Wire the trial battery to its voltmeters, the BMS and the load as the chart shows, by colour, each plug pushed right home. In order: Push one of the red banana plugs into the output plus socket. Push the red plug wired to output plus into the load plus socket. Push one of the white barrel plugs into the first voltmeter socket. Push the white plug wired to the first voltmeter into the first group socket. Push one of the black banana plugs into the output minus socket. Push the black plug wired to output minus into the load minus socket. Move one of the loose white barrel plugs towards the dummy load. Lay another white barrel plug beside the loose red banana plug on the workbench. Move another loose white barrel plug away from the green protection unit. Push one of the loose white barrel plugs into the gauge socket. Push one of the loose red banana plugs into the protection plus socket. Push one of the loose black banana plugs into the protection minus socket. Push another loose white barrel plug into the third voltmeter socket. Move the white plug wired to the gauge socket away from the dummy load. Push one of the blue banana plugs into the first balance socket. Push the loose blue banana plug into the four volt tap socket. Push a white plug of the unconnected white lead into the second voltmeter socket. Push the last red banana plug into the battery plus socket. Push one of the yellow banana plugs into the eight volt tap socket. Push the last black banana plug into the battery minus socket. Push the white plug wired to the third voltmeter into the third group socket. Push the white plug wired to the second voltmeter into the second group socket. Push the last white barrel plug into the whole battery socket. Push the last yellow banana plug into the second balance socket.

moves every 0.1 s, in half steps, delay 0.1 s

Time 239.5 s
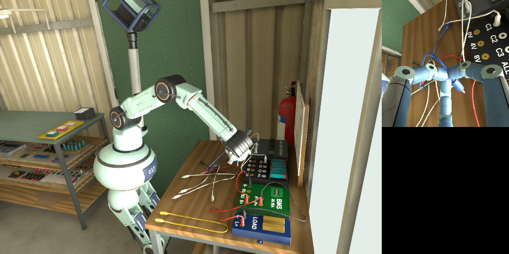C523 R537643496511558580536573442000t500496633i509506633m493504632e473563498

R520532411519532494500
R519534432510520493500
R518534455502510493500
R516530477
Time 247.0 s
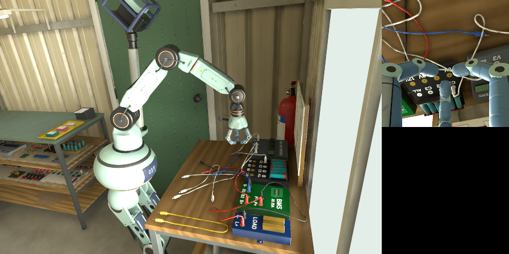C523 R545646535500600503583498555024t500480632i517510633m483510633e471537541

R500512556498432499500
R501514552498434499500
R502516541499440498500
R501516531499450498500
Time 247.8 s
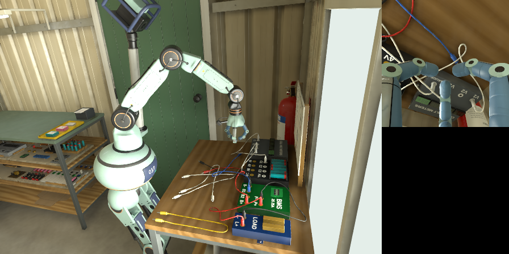C523 R545651549500600500529500596024t500480632i517510633m483510633e474539547

hold
hold
R502518501500498500500
R506538505
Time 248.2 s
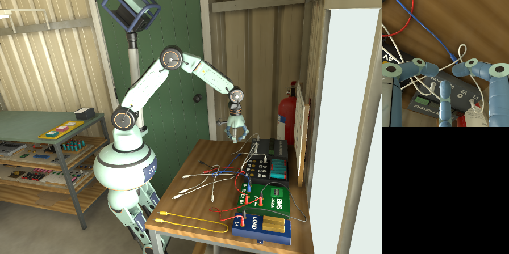C523 R545653549500600500528500596024t500480632i517510633m483510633e474539547

R509560508500496500500
R511574507500494500500
R508574506500494500500
R508570506499494498500
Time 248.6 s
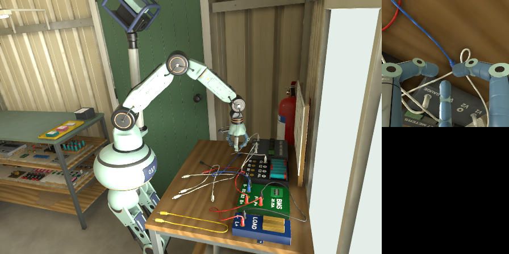C523 R547668550499600500524500597024t500480632i517510633m483510633e482548548

R505558503
R500546500
R498530501
R498518501
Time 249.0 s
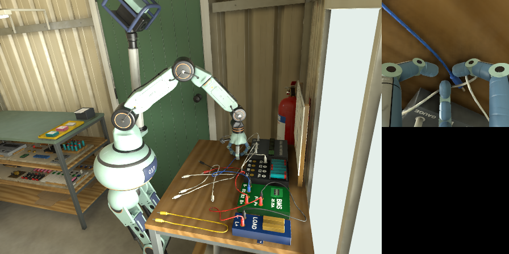C523 R548678551500600500523500597024t500480632i517510633m482509632e486554548

hold
hold
Rm501502500
hold
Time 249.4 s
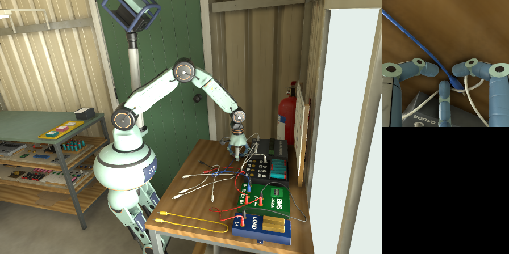C523 R548679551500600500523500597024t500480632i517510633m482509632e486554548

hold
Rt500505500i496497500m505499501
hold
Rt500504500i495497499m505498500
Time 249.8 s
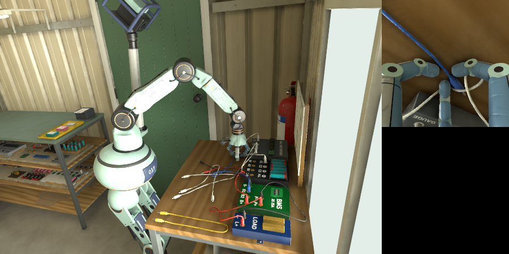C523 R548679551500600500523500597017t500484632i515508633m485508633e486554548

Rt500504500i495497500m505498500
R500502500t500504500i495497500m505498500
Rt500504500i496498500m505498500
Rt500504500i500500499m505498500
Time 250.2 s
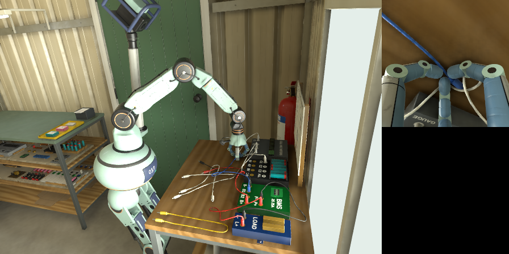C523 R548679551500600500523500597007t500488633i510506633m489505633e486554548

Rt500505500m505498500
Rt500505500i501500500m505498500
Rt500505500m506498500
Rt500506500
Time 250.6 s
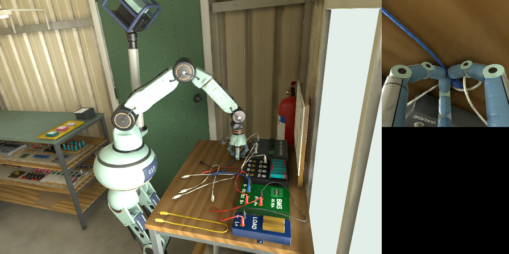C523 R548679551500600500523500597003t500492633i511507633m493503633e486554548

Rt500506499m506498499
Rt500507499
Rt500506496i493496496m507496495
Rt500510492i488493491m512493489
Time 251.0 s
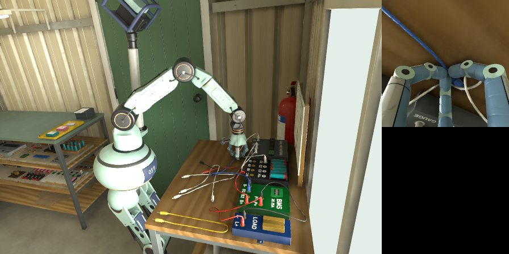C523 R548678550500600500523500597001t500494635i511507634m494504635e486554548

Rt500513489i484491488m517490485
Rm516490486
R497500497
R491496492
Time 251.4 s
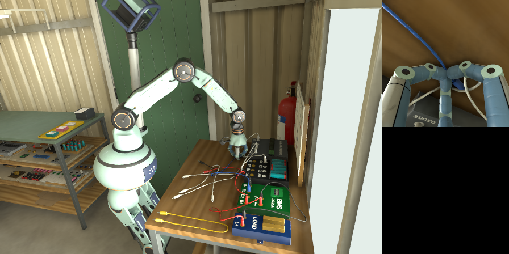C523 R547679551500600500523500597000t500495634i509506633m495503634e486554548

R484488482t500511492i488493491m515491488
R478476473t500508494i492495494m511494492
R472460469t500507495i493496495m509494493
R472446469
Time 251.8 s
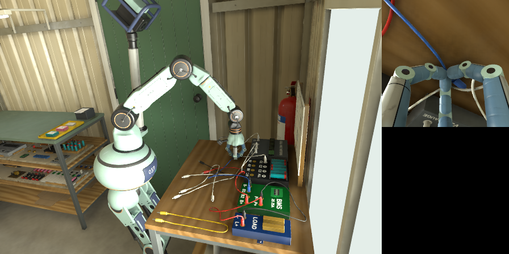C523 R543673545501600500523500597000t500495634i510506633m494503634e482548545

R478434475
R485432484i492495495m510494493
R490440488t500508493i491494493m512493491
R496458493t500509493i490494492m513492490
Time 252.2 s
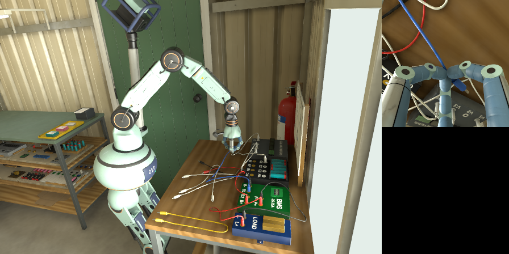C523 R539659541501600500523500597000t500495634i510506633m494503634e473539543

R498478499i491494493m512493491
R500494500t500507495i493496495m510494493
hold
hold
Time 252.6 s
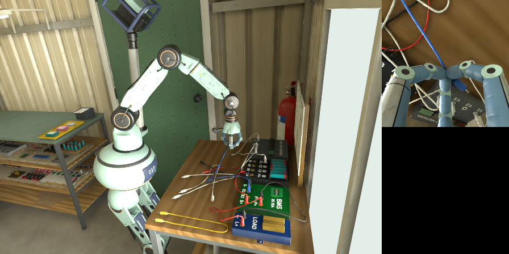C523 R538656541500600500523500597000t500495634i510506633m494503634e472537543

hold
R500492500502512501500
R501484498507526502500
R505478494511542501500
R507476494516554504500
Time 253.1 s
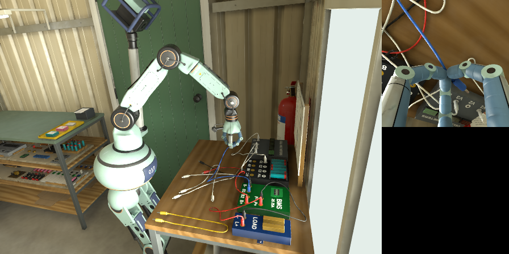C523 R539654540500600503536497593000t500495634i510506633m494503634e471536542

R508476491518560505500i492495494
R510480491519562507500t500509493i491495493m512493491
R511482488519562509500i489494492m513493490
R511484488520560511500t500511492i488493491m514492489
